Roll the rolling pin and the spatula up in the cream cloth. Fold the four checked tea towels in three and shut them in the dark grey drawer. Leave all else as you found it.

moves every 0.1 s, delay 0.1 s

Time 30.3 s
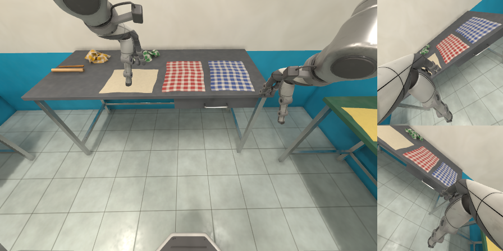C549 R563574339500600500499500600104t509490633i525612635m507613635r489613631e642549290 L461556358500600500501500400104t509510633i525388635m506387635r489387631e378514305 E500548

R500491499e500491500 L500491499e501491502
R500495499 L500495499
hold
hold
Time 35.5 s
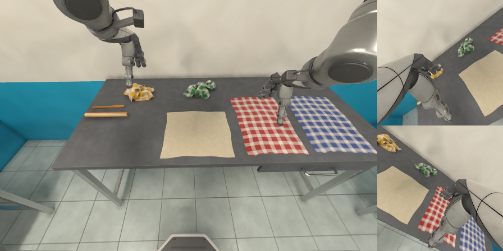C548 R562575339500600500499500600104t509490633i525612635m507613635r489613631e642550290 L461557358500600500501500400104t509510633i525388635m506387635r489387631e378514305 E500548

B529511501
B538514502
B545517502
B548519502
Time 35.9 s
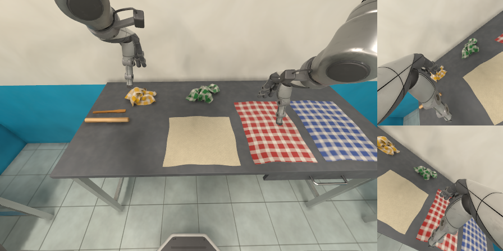C548 R562575340500600500499500600104t509490633i525612635m507613635r489613631e643550288 L461557359500600500501500400104t509510633i525388635m506387635r489387631e379515304 E500548

B547518502
B544517502
B537514502
B528511501
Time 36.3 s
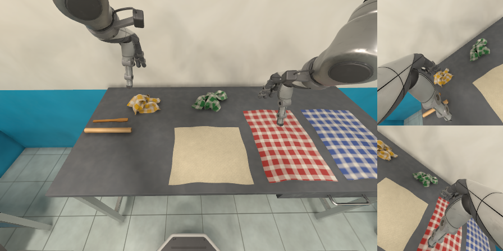C549 R563575339500600499499501600104t509490633i525612635m507613635r489613631e644550287 L461558358500600500501500400104t509510633i525388635m506387635r489387631e379514302 E500548

B518507501
hold
hold
hold
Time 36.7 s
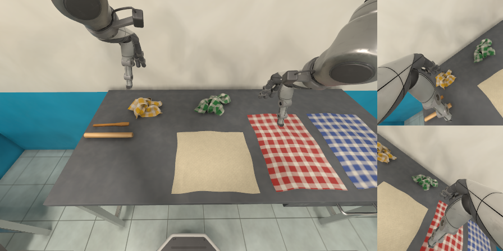C549 R563575338500600499499501600104t509490633i525612635m507613635r489613631e643549288 L461557357500600500501500400104t509510633i525388635m506387635r489387631e378514304 E500548

hold
hold
hold
hold
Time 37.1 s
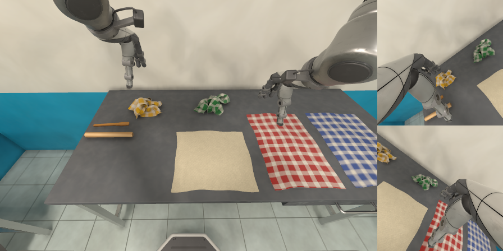C549 R563575339500600500499500600104t509490633i525612635m507613635r489613631e642550290 L461557358500600500501500400104t509510633i525388635m506387635r489387631e378514305 E500548

hold
hold
hold
R500500499
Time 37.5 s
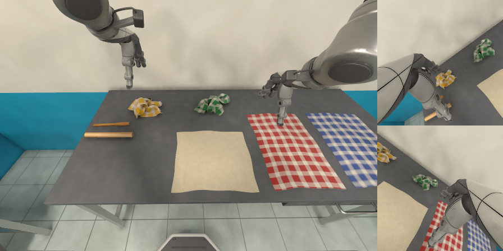C549 R563575339500600500499500600104t509490633i525612635m507613635r489613631e642550290 L461557358500600500501500400104t509510633i525388635m506387635r489387631e378514305 E500548

R499505500e499507501 L499506500e501507501
R499513499e499516502 L499514499e501516501
R499521499e499523501 L500521498e501523501
R500524499e500525501 L500524499e501525502
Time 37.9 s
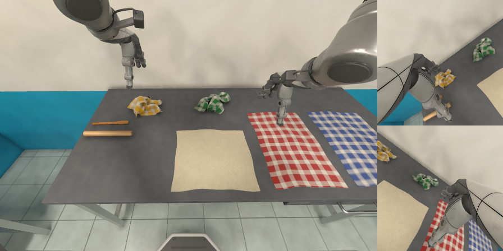C549 R562575339500600500499500600104t509490633i525612635m507613635r489613631e642548290 L461557358500600500501500400104t509510633i525388635m506387635r489387631e378513305 E500548

R500524499e500525500 L500524499e500524502
R500520498e500522501 L499520499e500521501
R499514498e499518502 L499514498e501518501
Le502510501
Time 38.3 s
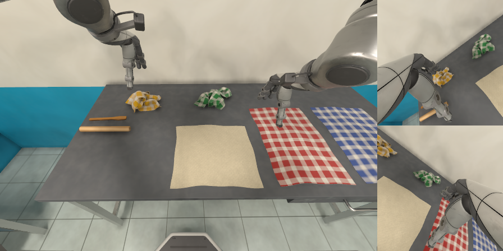C549 R563576339500600500499500600104t509490633i525612635m507613635r489613631e643549289 L461558358500600500501500400104t509510633i525388635m506387635r489387631e378514305 E500548

hold
hold
hold
hold
L494505502t500498501i500502501m500502500r500502500
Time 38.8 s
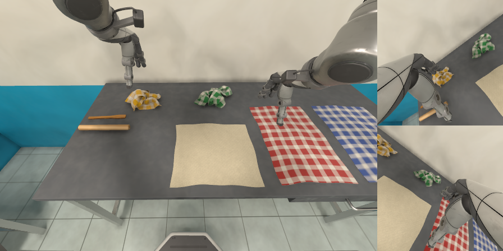C549 R562575339500600500499500600104t509490633i525612635m507613635r489613631e642550290 L461557358500600500501500400104t509510633i525388635m506387635r489387631e378514305 E500548

L489510505t500494501i500503501r500504500
L484514507500499500500t500499500i500501500m500501500r500501500
L481516508t500498500i500502500m500504500r500503500
L479519509t500498500m500504500r500503500
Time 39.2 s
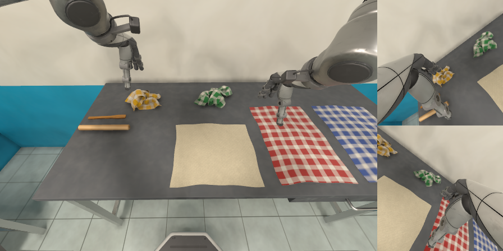C549 R562575339500600500499500600104t509490633i525612635m507613635r489613631e642550290 L457561360500600500501500400100t509506634i525391636m506389635r489390631e375517303 E500548

L477521510t501496500i500499499m500505500r500505500
L475523512500499500500
L474524513t501497500i500497498m500504500r500504500
L472526513501499500500m500501500
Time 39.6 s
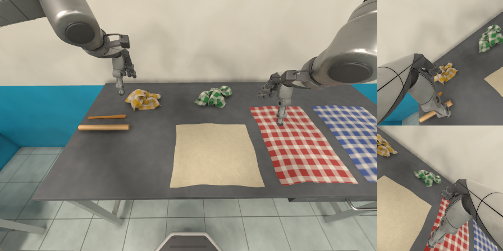C549 R562575339500600500499500600104t509490633i525612635m507613635r489613631e642550290 L447570365500600499502499400091t510503634i524397637m506394635r489394631e370522299 E500548

L471527514t500487501i500498499m500504500
L470528514t500499500i501491498m500502500r500501500
L469528515t500499500i501494498m500504500r500504500
L469529515500499500500t500501499i501498498m500504500r500505500
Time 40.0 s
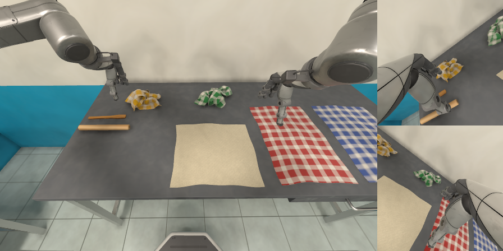C549 R562575339500600500499500600104t509490633i525612635m507613635r489613631e642550290 L435582372500600500502500400081t511495635i524397638m506398635r489397631e365528295 E500548

L469529515t500497500i500505499m500505500r500505500
L468529516501499500500r500503500
L468529516t501497500i500506499m500504500r500504500
L469529515501499500500i500502499
